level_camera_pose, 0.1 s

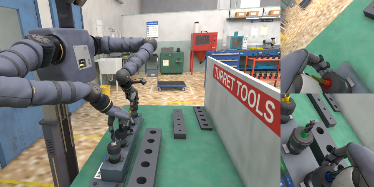R -94 372 682, 0 100 0, 91 0 41, 42, tips 16 16 124, 25 73 125, 6 75 125, -10 42 56, -22 42 51. L -51 370 982, -1 100 1, -28 0 -96, 42, tips 15 -14 124, 24 -72 126, 7 -71 125, -10 -43 56, -22 -42 51. Base. Camera 494, -1 29 96, 100 4 0
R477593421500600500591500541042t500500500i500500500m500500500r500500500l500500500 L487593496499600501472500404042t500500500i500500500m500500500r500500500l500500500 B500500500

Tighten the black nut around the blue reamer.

R477593420500600500591500542028t500508499i499496500m500496499r500501499 L488593495500600500473500404028t501492499i499506499m500505499r500501500l501500500
